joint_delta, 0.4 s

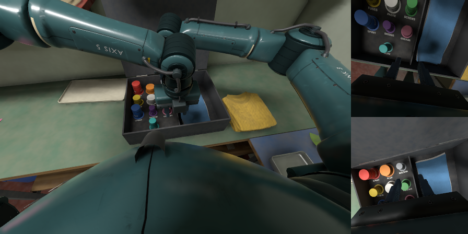R joints 87 21 -86 93 69 -87 -110, 529 -46 123, 33 0 -94, 2 -100 1, 45. L joints 108 6 -102 110 -86 76 -77, 351 -48 128, 16 -1 -99, 1 -100 1, 45. Torso joints 364. Base. Head -8 55. Camera 101 -10 459, 57 -8 -82, -14 -99 0

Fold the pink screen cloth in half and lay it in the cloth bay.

R505401503444509477545500 L522610486613503493492500 B500500500 E500500
